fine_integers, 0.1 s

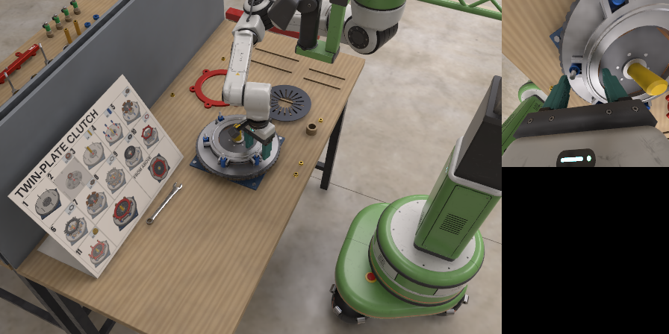R 555 226 87, -1 1 -100, 95 -32 -1, 61. Base. Camera 165 1132 1250, 26 -56 -79, -91 -42 0
55527,22554,8656,-25387,-18281,41,6118,0,0,0

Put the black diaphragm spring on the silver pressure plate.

55890,21200,12753,-25076,-18651,142,6118,1,-11,2
